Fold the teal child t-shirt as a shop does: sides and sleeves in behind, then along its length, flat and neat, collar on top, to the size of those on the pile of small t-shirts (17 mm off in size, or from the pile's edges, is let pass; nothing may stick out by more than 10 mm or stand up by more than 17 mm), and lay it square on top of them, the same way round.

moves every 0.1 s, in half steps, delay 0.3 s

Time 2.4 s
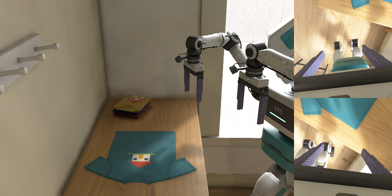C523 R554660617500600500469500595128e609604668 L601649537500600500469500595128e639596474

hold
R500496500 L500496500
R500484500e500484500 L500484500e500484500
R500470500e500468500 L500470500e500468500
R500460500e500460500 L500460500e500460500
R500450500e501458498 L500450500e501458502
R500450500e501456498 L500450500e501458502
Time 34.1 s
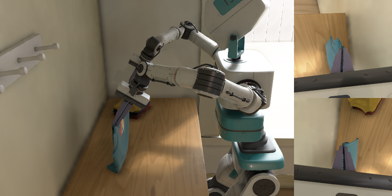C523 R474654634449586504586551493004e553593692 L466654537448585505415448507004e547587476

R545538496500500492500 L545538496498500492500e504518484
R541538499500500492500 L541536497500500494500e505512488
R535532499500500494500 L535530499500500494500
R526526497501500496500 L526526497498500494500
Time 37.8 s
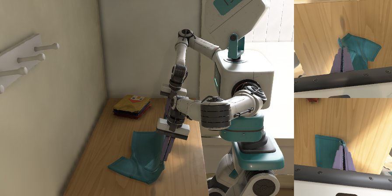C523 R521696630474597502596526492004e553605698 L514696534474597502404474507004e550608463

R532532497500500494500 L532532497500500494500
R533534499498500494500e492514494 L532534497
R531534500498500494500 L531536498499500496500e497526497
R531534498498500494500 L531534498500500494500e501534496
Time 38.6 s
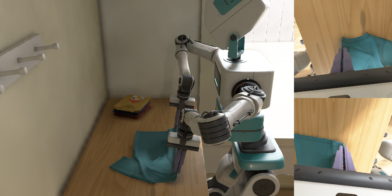C523 R536711629483598501598517492004e550613697 L528711532482598502402482508004e550619461

R512514499 L514514498
R508510500499500498500 L508510498
hold
hold
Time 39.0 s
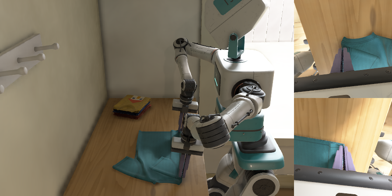C523 R540717629485599501599515492004e547617696 L532717532485599501401485508004e549622462

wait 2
R502502499500500500540 L500500500500500500540
R502502499500500500540 L500500500500500500540
R500500500500500500540 L500500500500500500540
R500500500500500500540 L500500500499500498540
R500500500500500500529 L500500500499500498529
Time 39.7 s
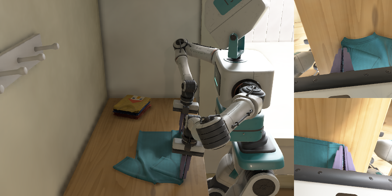C523 R541717629486599501599514492004e547618696 L533717532485599501401485508004e549623462

L500500500500500500500
hold
hold
hold
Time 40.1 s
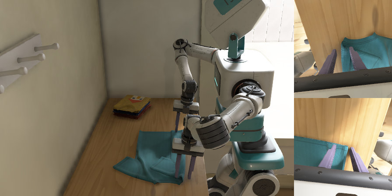C523 R541718629486599501599514492058e547618696 L533717532486599501401486508044e549623462

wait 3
R498498501 L500498500
R498492501 L500490500
R500484500 L500478500
R500472500499500498500 L498466501499500498500
R498464501501500496500 L496456501501500496500
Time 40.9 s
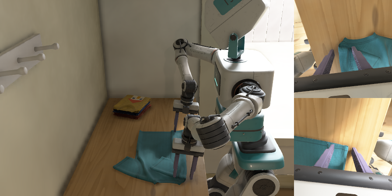C523 R541717629486599501599514492060e547618696 L533717532486599501401486508060e549623462

R496460501501500496500 L494456502501500496500
R494460500 L490460501499500496500
R492468500499500496500 L482470503499500496500
R488478501 L475478509499500496500
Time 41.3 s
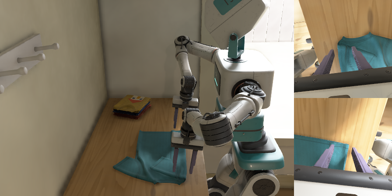C523 R541711629488599501599512492060e549614697 L533709532488599502401488508060e551620460

R480482501 L464482512
R471484502499500498500 L455484516499500498500e475480521
R464486504501500496500 L447486519
R456488506e499488496 L439486521499500498500
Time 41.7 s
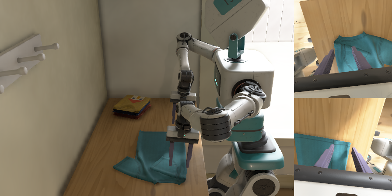C523 R538704629490599501599510492060e552610698 L528702533490600501401490508060e550616461

R452488505499500498500e498490494 L436488524
R449490503499500498500e497494495 L436490526499500498500
R447492504499500498500 L436494526
R447494504499500498500 L436496524501500498500
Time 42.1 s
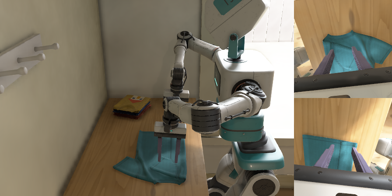C523 R530701630492600501599508492060e552608698 L516699538492600501401492508060e544613467

R450496505499500498500 L442498522
R452498505499500498500 L446500521
R455500504 L448502520500500500500e474494540
R457504503499500498500 L449504520499500498500e474498540
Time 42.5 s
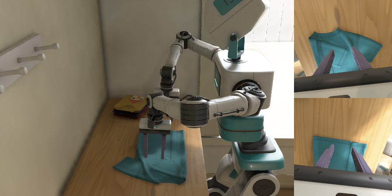C523 R518699631494600500599506492060e550607696 L502698543495600501400495508060e536612475

R457506503501500498500 L448506522499500498500
R457508501501500498500 L449512520
R459512501499500498500 L449514520499500498500
R459514503499500498500 L450514522
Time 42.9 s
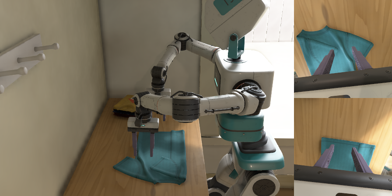C523 R508700632496600500600504492060e548609694 L490698548496600500400496508060e530612484

R459514503 L452516521500500500500
R463514502499500498500 L456516520502500499500
R469512500 L463514516
R476510502 L470512512500500500500
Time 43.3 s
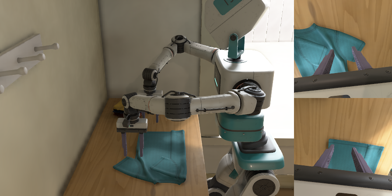C523 R499702632498600500600502492060e543611689 L479702553498600500400498508060e525615494

R482508501500500500500 L479510508
R488506501 L487506506
hold
L498500501500500500500
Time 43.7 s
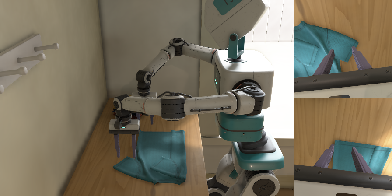C523 R492705632500600500600500492060e540614686 L471705556500600500400500508060e521619502

hold
hold
R500504500500500500493 L498506501500500500493
R498510499 L496510501
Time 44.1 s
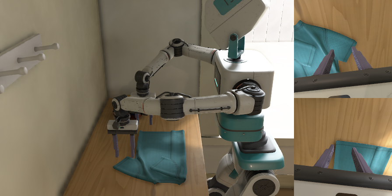C523 R491705632500600500600500492060e540615685 L470705556500600500400500508060e521620503

R498518499 L494516502
R498522501 L492522502
R498528499500500500493e497506495 L492528502
R496532499 L491532505500500500493
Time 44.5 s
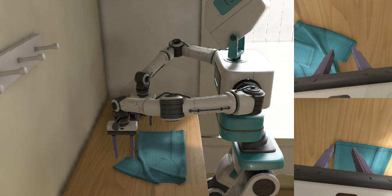C523 R491707632500600500600500492053e540615685 L469707557500600500400500508060e521621504

R496530499500500500493 L490532503
R496528501 L490530503501500502493
R498524501500500500495 L492524502
R498520499 L494518502500500500495
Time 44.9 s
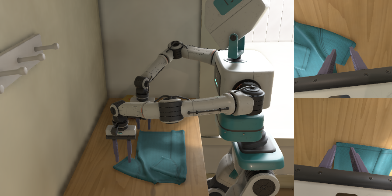C523 R490713632500600500600500492039e538618683 L467713557500600500400500508046e520624507

R498514499 L496514501
R500510500 L496508501
hold
L501502502
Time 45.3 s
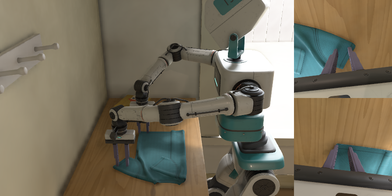C523 R490718632500600500600500492034e537621682 L466718558500600500400500508034e519628509

hold
L500500500
hold
R500504500 L500502500
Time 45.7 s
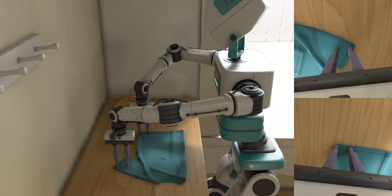C523 R490719632500600500600500492034e537622682 L466719558500600501400500508034e519629510

R500506500 L500506500
R500508500
R500508500 L500504500
L500506500
R501508502 L500508500
